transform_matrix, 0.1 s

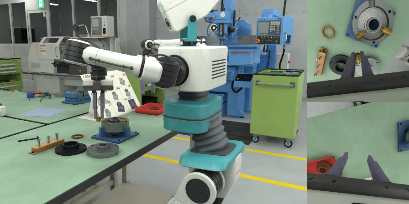R 424 -260 979, 0 0 -100, 35 94 0, 64. L 434 153 924, -4 7 -100, -86 -50 0, 17. Base. Camera -457 1191 1256, 49 -85 -20, -86 -50 0
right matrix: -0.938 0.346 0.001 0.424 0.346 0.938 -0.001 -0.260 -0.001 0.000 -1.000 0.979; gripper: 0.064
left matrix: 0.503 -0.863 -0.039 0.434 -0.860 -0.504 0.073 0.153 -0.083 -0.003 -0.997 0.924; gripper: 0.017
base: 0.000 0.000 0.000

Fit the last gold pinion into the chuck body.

right matrix: -0.938 0.346 0.001 0.424 0.346 0.938 -0.002 -0.260 -0.001 -0.001 -1.000 0.979; gripper: 0.065
left matrix: 0.503 -0.864 -0.028 0.441 -0.862 -0.504 0.052 0.094 -0.059 -0.002 -0.998 0.934; gripper: 0.000
